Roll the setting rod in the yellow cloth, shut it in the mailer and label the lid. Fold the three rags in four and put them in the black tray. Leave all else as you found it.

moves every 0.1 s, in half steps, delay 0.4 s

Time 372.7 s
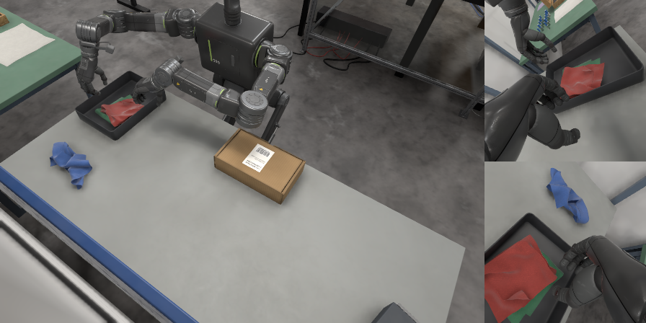C553 R364724505512597523455526415034t515522624i521572626m504572625r487571622l472574609e367699587 L417720484492600504592509462050t515485625i521420625m504421625r487420622l472418609e513686439

R527540514503472497500
R521542516503476497500
R514544514502484499500
R510546512
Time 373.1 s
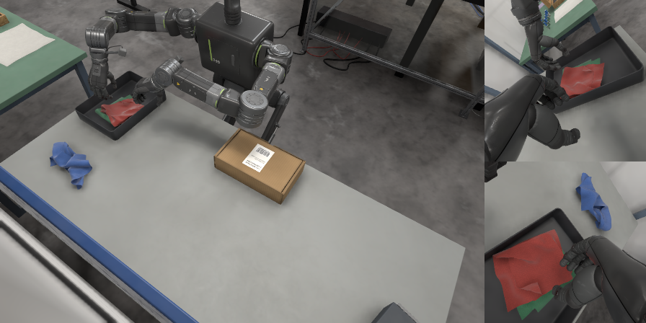C553 R372731507507596528474529408034t515522624i521572626m504572625r487571622l472574609e368700590 L417720484492600504592509462050t515485625i521420625m504421625r487420622l472418609e513686439

R509548514
R509546516
R507536515
R506524513
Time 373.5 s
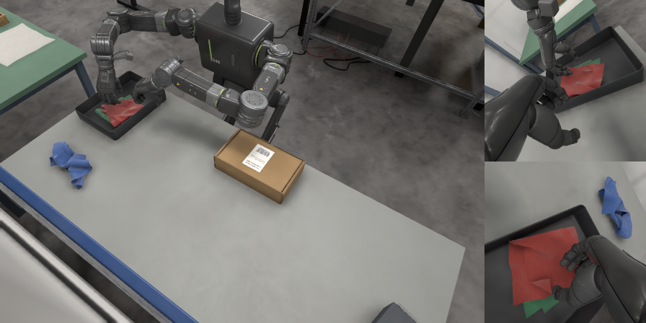C553 R375741510504595531489531406034t515522624i521572626m504572625r487571622l472574609e368702594 L417720484492600504592509462050t515485625i521420625m504421625r487420622l472418609e513686439

R505510509
hold
hold
R504498505
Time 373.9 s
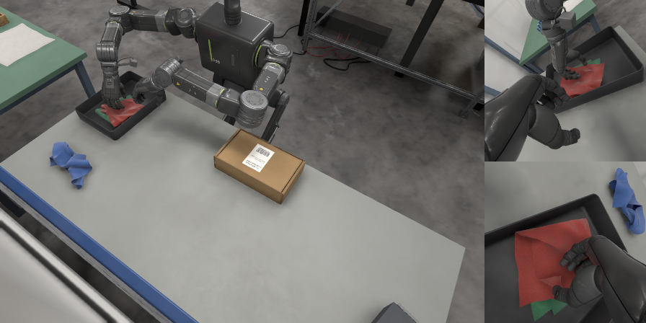C553 R376750513504595531489531406034t515522624i521572626m504572625r487571622l472574609e370704598 L417720484492600504592509462050t515485625i521420625m504421625r487420622l472418609e513686439

R503498510
R504498517
R506498523
R506498526
R505498525
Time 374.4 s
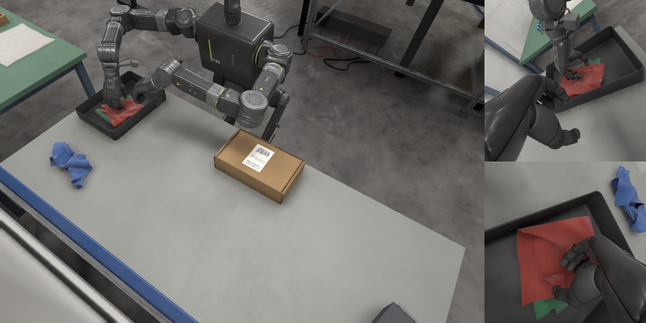C553 R376751514504595530489531406034t515522624i521572626m504572625r487571622l472574609e370704600 L417720484492600504592509462050t515485625i521420625m504421625r487420622l472418609e513686439

R504498523
R505500525
R505500525
R506500523
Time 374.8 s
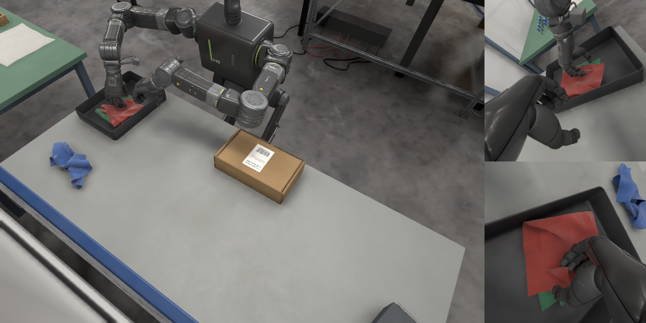C553 R377751519504595530489531406034t515522624i521572626m504572625r487571622l472574609e371702604 L417720484492600504592509462050t515485625i521420625m504421625r487420622l472418609e513686439

R506498523
R508500525
R505500525
R505500525
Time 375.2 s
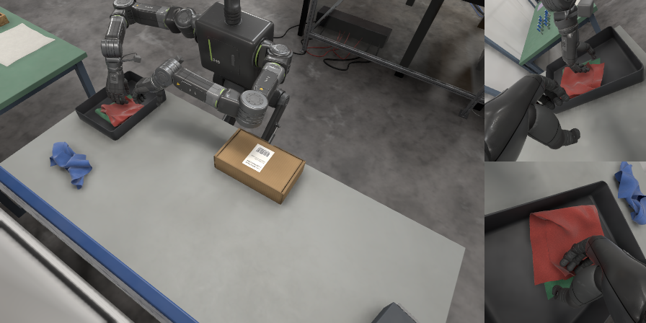C553 R377752524504595530489531405034t515522624i521572626m504572625r487571622l472574609e373699610 L417720484492600504592509462050t515485625i521420625m504421625r487420622l472418609e513686439

R506498523
R506496523
R506494523
R506492523
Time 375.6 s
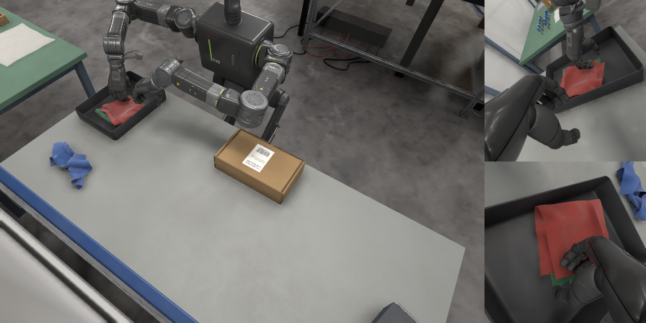C553 R378752528504595530489531405034t515522624i521572626m504572625r487571622l472574609e375697615 L417720484492600504592509462050t515485625i521420625m504421625r487420622l472418609e513686439

R505492519
R504494515
hold
R503496503
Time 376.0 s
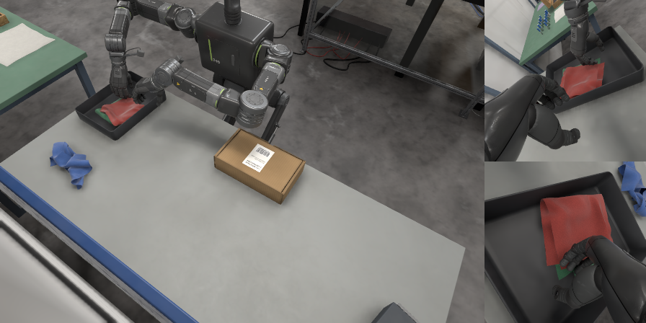C553 R379752533504595530489531405034t515522624i521572626m504572625r487571622l472574609e378694619 L417720484492600504592509462050t515485625i521420625m504421625r487420622l472418609e513686439

hold
hold
R502484499
R500470500
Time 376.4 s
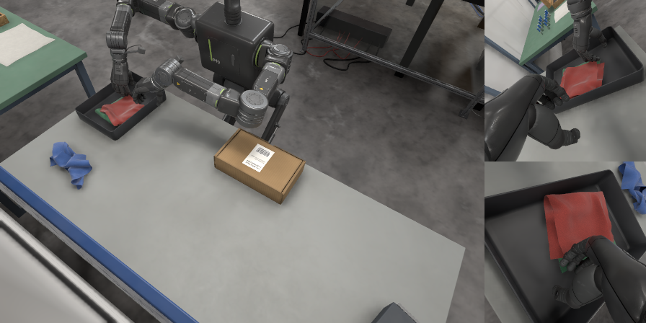C553 R379751536504595530489531405034t515522624i521572626m504572625r487571622l472574609e380691622 L417720484492600504592509462050t515485625i521420625m504421625r487420622l472418609e513686439

R501456502
R503448500500502500500
R500446494498508501500
R496448485497514503500
R492450475496516501500
